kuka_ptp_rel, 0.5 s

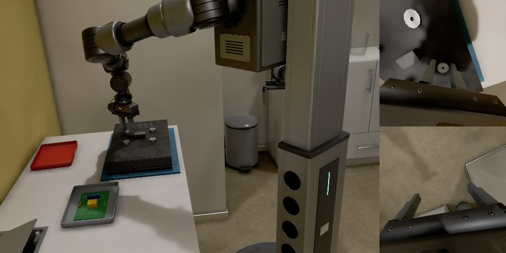R joints 11 10 27 86 19 -101 1, 425 -503 24, 0 0 -100, 74 68 0, 110. L joints 73 30 -102 74 -66 -8 58, 553 279 74, 0 0 -100, 97 25 0, 32. Torso joints 830. Base. Camera -717 955 645, 73 -57 -37, -63 -77 -6

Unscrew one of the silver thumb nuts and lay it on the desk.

R: PTP_REL {A1 0.01, A2 0.01, A3 0.01, A4 0.03, A5 0.00, A6 -0.05, A7 0.00}
L: PTP_REL {A1 5.52, A2 -1.82, A3 -12.17, A4 1.83, A5 7.25, A6 5.69, A7 -51.89}
